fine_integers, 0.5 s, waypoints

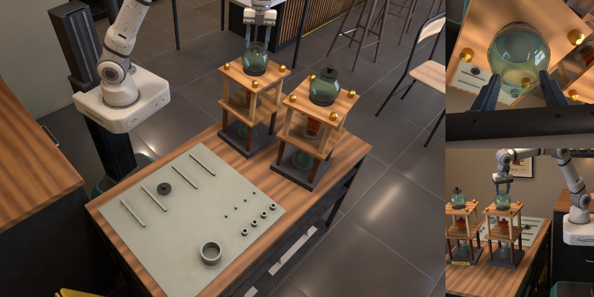R 545 290 471, 14 -26 -96, 87 50 0, 55. Camera 1094 -644 1082, -40 55 -73, 79 61 2
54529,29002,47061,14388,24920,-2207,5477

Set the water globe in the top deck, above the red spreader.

54544,29023,46940,14388,24943,-2208,7376
